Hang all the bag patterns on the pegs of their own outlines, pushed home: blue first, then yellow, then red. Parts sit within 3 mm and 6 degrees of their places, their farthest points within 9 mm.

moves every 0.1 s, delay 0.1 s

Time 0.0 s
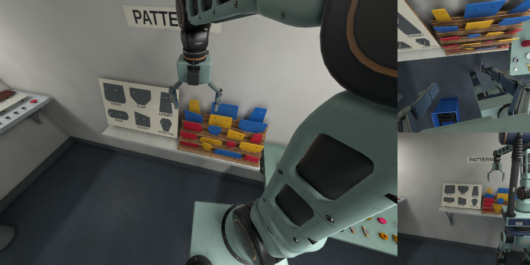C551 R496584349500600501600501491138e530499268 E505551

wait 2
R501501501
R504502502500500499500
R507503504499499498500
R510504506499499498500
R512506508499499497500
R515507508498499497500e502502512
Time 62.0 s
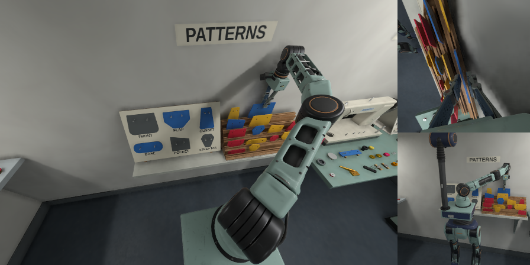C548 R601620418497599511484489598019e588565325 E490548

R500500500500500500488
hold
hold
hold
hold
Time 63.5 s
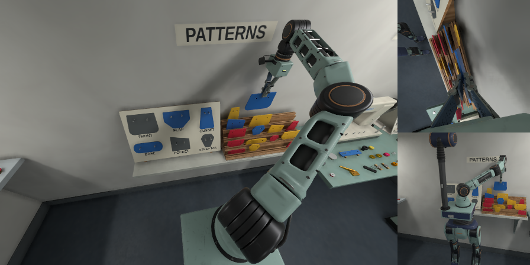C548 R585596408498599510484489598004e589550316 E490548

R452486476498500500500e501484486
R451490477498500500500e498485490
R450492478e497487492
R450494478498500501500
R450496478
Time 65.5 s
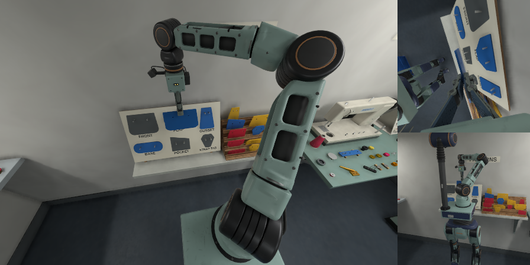C548 R473594365499600502484498599004e552528324 E490548

R448508489e461504515
R446509490499500501500e458507516
R446510493e456510515
R447513497499500501500e453514515
R448515502499499500500e452517513
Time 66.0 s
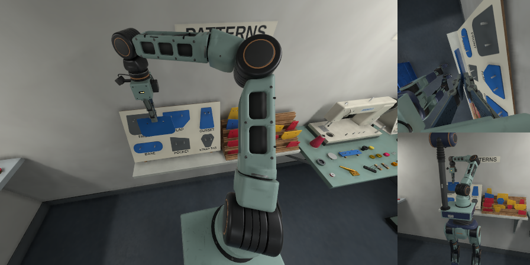C548 R443599360499600499484501599004e527533332 E490548

R451517510499500501500e452522512
R456519518499500501500
R469519524
R480516526
R491510521
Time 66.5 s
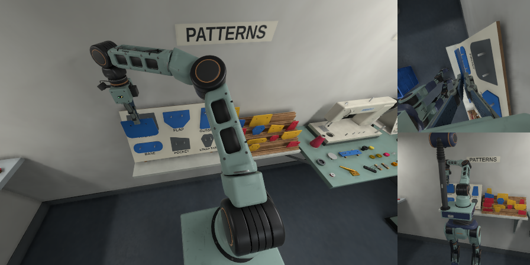C548 R423609369500600497484503599004e504545337 E490548

R497506515
R500503510
R500502506
hold
hold
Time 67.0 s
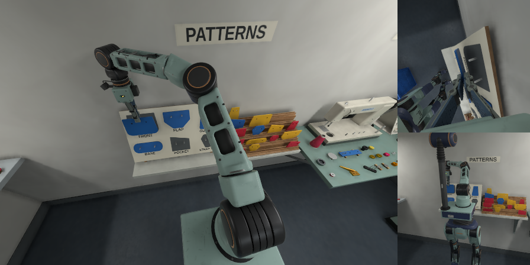C548 R422611374499600498484502599004e502548338 E490548

hold
hold
R499501505
R498503510
R498504510
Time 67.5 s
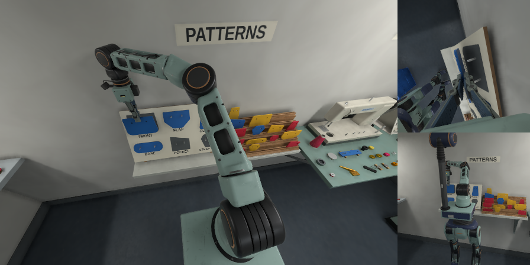C548 R421612376499600498484502599004e500549338 E490548

R499503507
R500501504
R499500502
R499500501500500500500
hold
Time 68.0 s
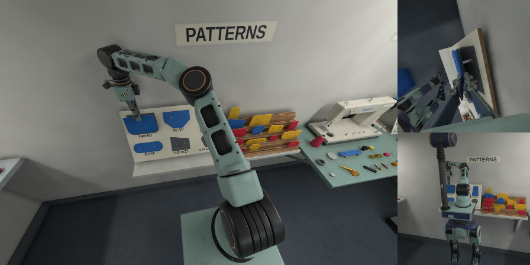C548 R421613378499600497484502599004e499551338 E490548

hold
hold
R500500501500500500500
R500501502
R499502504
R499503507
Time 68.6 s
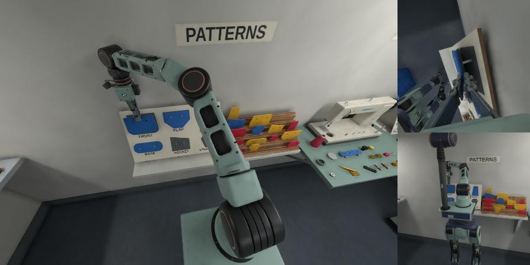C548 R421613379499600496483503599004e498551338 E490548

R499503508
R499504508501500500504
hold
hold
hold
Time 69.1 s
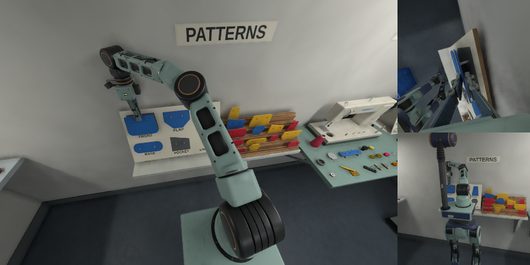C548 R421614381500600496483504599010e496553338 E490548

R499500501
R498503506
R498504509
R499504507
hold
